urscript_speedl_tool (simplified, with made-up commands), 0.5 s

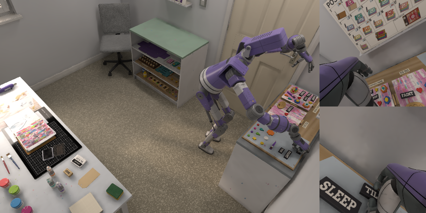R 1034 1427 931, 8 99 -6, 76 -10 -65, 13, tips 17 27 106, 17 66 108, 6 43 69, -10 40 61. L 1085 1041 1419, 0 100 0, -84 0 54, 96, tips 15 12 123, 21 -106 124, 4 -106 125, -13 -107 122. Base. Camera 1440, 1 72 70, 100 -1 0

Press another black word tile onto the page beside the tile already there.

right: speedl(in_tool([0.108, -0.033, -0.099, 0.07, -0.01, 0.05]), a=5)
right: rq_move(255)
right: set_thumb([0.000, 0.000, 0.000])
right: set_index([0.000, 0.000, 0.000])
right: set_middle([0.000, 0.002, -0.011])
right: set_ring([0.000, 0.002, -0.006])
left: speedl(in_tool([0.000, 0.000, 0.000, 0.00, 0.00, 0.00]), a=5)
left: rq_move(0)
left: set_thumb([0.000, 0.000, 0.000])
left: set_index([0.000, 0.000, 0.000])
left: set_middle([0.000, 0.000, 0.000])
left: set_ring([0.000, 0.000, 0.000])
set_base([0.000, 0.000, 0.000])
